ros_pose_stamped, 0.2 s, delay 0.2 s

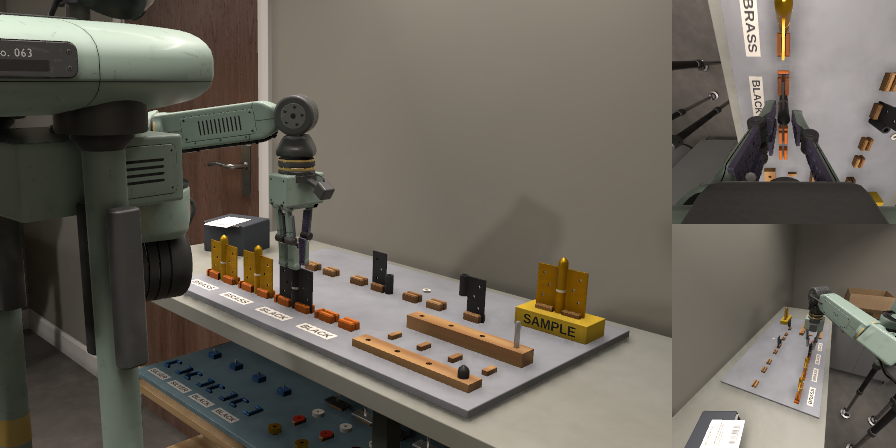R 573 50 110, 0 0 -100, 99 -10 0, 20. Base. Camera -294 -798 425, 74 64 -21, 66 -75 2
pose: {position: {x: 0.5735, y: 0.0501, z: 0.1096}, orientation: {x: 0.743, y: 0.670, z: 0.000, w: 0.001}}
gripper: {position: 0.0198}
base: {forward: 0.0000, left: 0.0000, turn_left: 0.000}

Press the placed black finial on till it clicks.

pose: {position: {x: 0.5734, y: 0.0501, z: 0.1267}, orientation: {x: 0.742, y: 0.670, z: -0.001, w: 0.001}}
gripper: {position: 0.0000}
